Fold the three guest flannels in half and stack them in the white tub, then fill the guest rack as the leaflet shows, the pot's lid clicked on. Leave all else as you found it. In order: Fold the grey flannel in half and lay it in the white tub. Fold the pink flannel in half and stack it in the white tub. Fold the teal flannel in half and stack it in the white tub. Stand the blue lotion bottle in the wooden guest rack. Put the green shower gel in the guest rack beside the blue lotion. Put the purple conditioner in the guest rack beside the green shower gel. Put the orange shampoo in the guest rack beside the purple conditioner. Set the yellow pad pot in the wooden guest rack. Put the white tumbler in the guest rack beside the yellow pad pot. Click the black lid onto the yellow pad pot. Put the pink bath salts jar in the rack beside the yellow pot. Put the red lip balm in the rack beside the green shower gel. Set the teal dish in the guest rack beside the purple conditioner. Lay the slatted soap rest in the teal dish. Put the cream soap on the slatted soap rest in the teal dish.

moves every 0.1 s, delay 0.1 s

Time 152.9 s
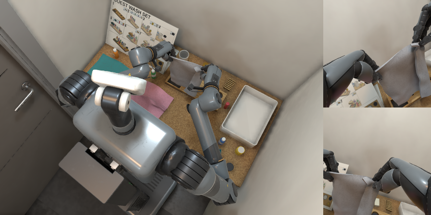C570 R543769394475579556552462577001t515537624i524552626m506556626r487547621e556766262 L507776416538592510443532424000t517462625i524447626m506446626r487452621e395767361

R502508500500496504500e509493496 L496495500505501504500
R501506500500498502500e506496498 L497497500503500502500
R501503500500499501500e503498499 L498499500502500501500
hold
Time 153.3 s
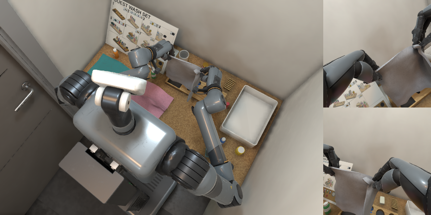C570 R543773394465577554549466580001t515537624i524552626m506556626r487547621e559763260 L505773416533593517441534427000t517462625i524447626m506446626r487452621e394766362

hold
hold
hold
hold
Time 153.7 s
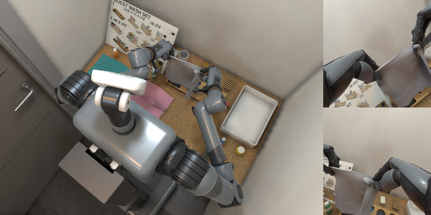C570 R543773394465577554549466580001t515537624i524552626m506556626r487547621e559763260 L505773416532593518441535428000t517462625i524447626m506446626r487452621e394766362

hold
hold
hold
hold
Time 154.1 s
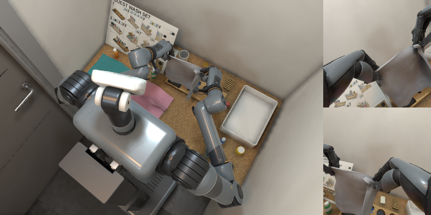C570 R543773394465577554549466580001t515537624i524552626m506556626r487547621e559763260 L505773416532593518441535428000t517462625i524447626m506446626r487452621e394766362

hold
hold
hold
hold
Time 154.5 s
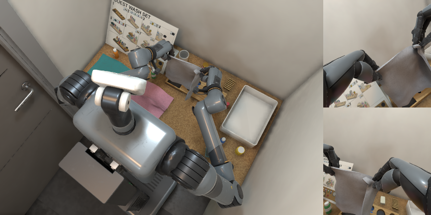C570 R543773394465577554549466580001t515537624i524552626m506556626r487547621e559763260 L505773416532593518441535428000t517462625i524447626m506446626r487452621e394766362

hold
hold
hold
hold
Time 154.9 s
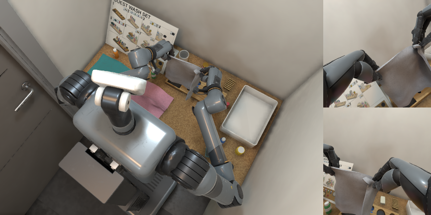C570 R543773394465577554549466580001t515537624i524552626m506556626r487547621e559763260 L505773416532593518441535428000t517462625i524447626m506446626r487452621e394766362

hold
hold
hold
hold
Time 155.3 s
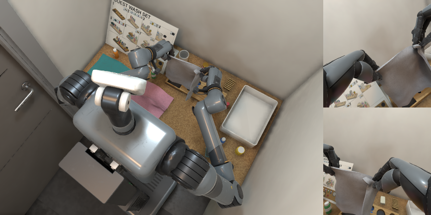C570 R543773394465577554549466580001t515537624i524552626m506556626r487547621e559763260 L505773416532593518441535428000t517462625i524447626m506446626r487452621e394766362

hold
hold
hold
hold
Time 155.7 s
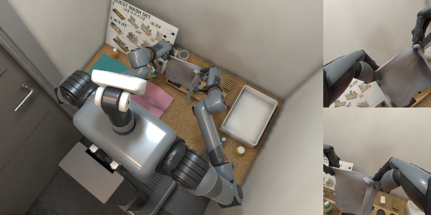C570 R543773394465577554549466580001t515537624i524552626m506556626r487547621e559763260 L505773416532593518441535428000t517462625i524447626m506446626r487452621e394766362

hold
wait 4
Re487509500
Re475516501
Re471517502
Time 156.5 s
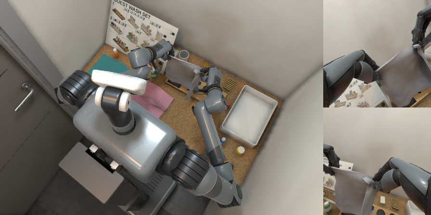C570 R543773394465576554549466580001t515537624i524552626m506556626r487547621e554766260 L505773416532593518440535428000t517462625i524447626m506446626r487452621e394766362

Re470517504
Re475513504
hold
R501500499
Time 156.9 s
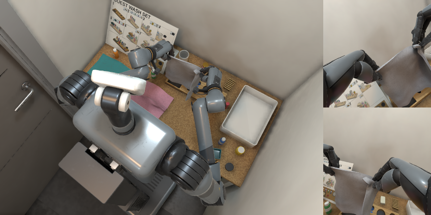C570 R542773394465577554549466580001t515537624i524552626m506556626r487547621e544771262 L505773416532593518441535427000t517462625i524447626m506446626r487452621e394766362

hold
hold
hold
B498500498
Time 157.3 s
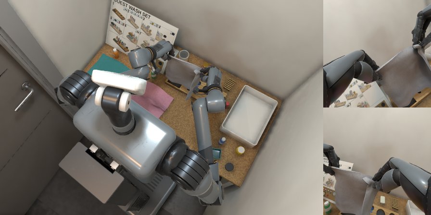C570 R543773394465577554549466580001t515537624i524552626m506556626r487547621e544771262 L505773416532593518440535428000t517462625i524447626m506446626r487452621e394766362

B489500490
B474501476
L499498496 B459501462
R498496492 B450502455
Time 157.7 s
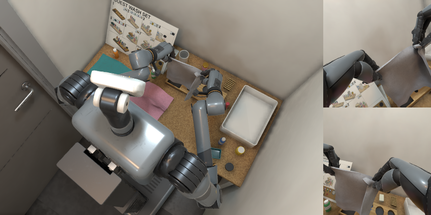C570 R544774386467577555553467578001t515537624i524552626m506556626r487547621e536771249 L508775410533593516437534430000t517462625i524447626m506446626r487452621e393766358

B446502452
B448502453
L500501503499500500500 B456502462
B469501473
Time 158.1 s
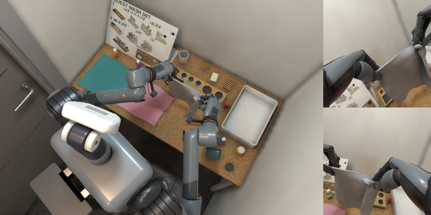C570 R540773353476576560563465570001t515537624i524552626m506556626r487547621e515771222 L507773382535593512428535440000t518462625i524447626m506447626r487452621e388766351

L502502505 B485500489
R503502504 L502502505
hold
hold
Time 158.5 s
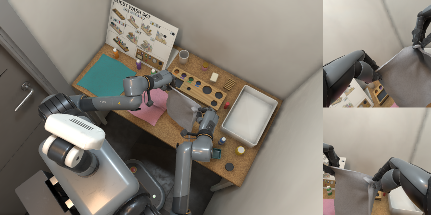C570 R538773347478577560565466567001t515537624i524552626m506556626r487547621e511771218 L507773377536593510426535442000t518462625i524447626m506447626r487452621e387766349

hold
hold
hold
hold
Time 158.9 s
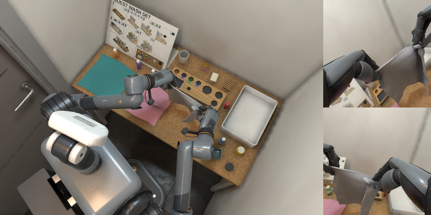C570 R538773347478577560565466568001t515537624i524552626m506556626r487547621e511771218 L507773377536593510426535442000t518462625i524447626m506447626r487452621e387766349

hold
hold
hold
R499499499 L499499499
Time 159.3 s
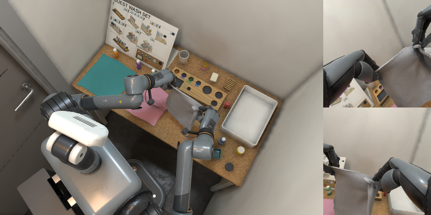C570 R539774348478577560565466568001t515537624i524552626m506556626r487547621e511771218 L507773378535593510426534442000t518462625i524447626m506447626r487452621e387766349

hold
hold
hold
hold
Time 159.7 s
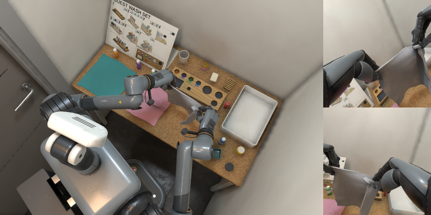C570 R539773347478577560565466568001t515537624i524552626m506556626r487547621e511771218 L507773377535593510426534442000t518462625i524447626m506447626r487452621e387766349

hold
hold
hold
hold
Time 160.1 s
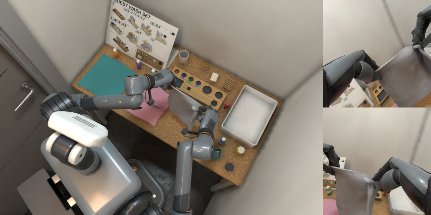C570 R539773347478577560565466568001t515537624i524552626m506556626r487547621e511771218 L507773377535593510426534442000t518462625i524447626m506447626r487452621e387766349

hold
hold
hold
hold
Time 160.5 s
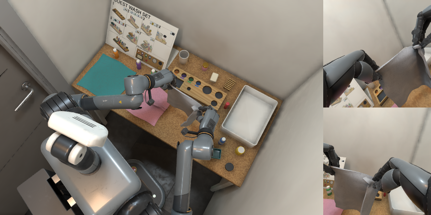C570 R539773347478577560565466568001t515537624i524552626m506556626r487547621e511771218 L507773377535593510426534442000t518462625i524447626m506447626r487452621e387766349

hold
hold
hold
hold
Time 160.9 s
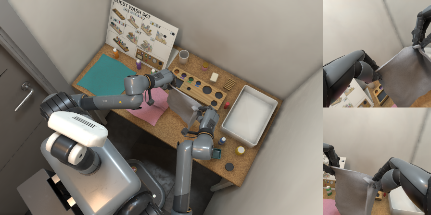C570 R539773347478577560565466568001t515537624i524552626m506556626r487547621e511771218 L507773377535593510426534442000t518462625i524447626m506447626r487452621e387766349

hold
hold
hold
hold
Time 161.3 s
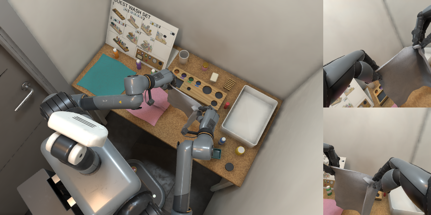C570 R539773347478577560565466568001t515537624i524552626m506556626r487547621e511771218 L507773377535593510426534442000t518462625i524447626m506447626r487452621e387766349

hold
hold
hold
hold
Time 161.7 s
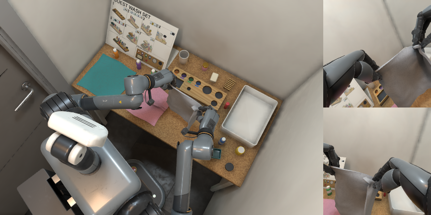C570 R539773347478577560565466568001t515537624i524552626m506556626r487547621e511771218 L507773377535593510426534442000t518462625i524447626m506447626r487452621e387766349

hold
hold
hold
hold
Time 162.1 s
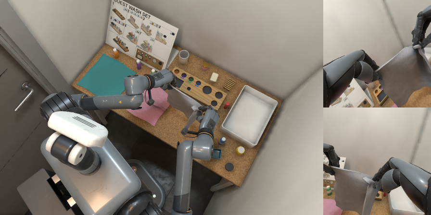C570 R539773347478577560565466568001t515537624i524552626m506556626r487547621e511771218 L507773377535593510426534442000t518462625i524447626m506447626r487452621e387766349

hold
hold
hold
hold
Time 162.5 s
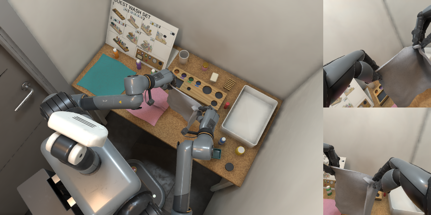C570 R539773347478577560565466568001t515537624i524552626m506556626r487547621e511771218 L507773377535593510426534442000t518462625i524447626m506447626r487452621e387766349

hold
hold
hold
hold
